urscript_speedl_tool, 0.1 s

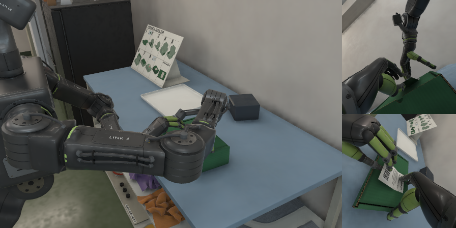R 107 587 872, 13 99 -2, -15 4 99, 96, tips 15 -12 123, 22 105 124, 7 111 125, -13 107 121, -28 104 102. L 18 564 888, 84 41 36, -38 91 -16, 17, tips 14 -28 124, 21 -61 125, 4 -61 125, -13 -61 121, -27 -63 109. Base. Camera 1437, -2 48 88, 100 3 0

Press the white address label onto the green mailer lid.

speedl(in_tool([0.001, 0.003, 0.000, 0.00, 0.00, 0.00]), a=5) # right
rq_move(0) # right
set_thumb([0.000, 0.000, 0.000]) # right
set_index([0.000, 0.000, 0.000]) # right
set_middle([0.000, 0.000, 0.000]) # right
set_ring([0.000, 0.000, 0.000]) # right
set_little([0.000, 0.000, 0.000]) # right
speedl(in_tool([-0.001, 0.004, -0.020, 0.00, 0.00, 0.00]), a=5) # left
rq_move(223) # left
set_thumb([-0.005, -0.014, -0.009]) # left
set_index([0.000, 0.000, 0.000]) # left
set_middle([0.000, 0.000, 0.000]) # left
set_ring([0.000, 0.000, 0.000]) # left
set_little([0.000, 0.000, 0.000]) # left
set_base([0.000, 0.000, 0.00])
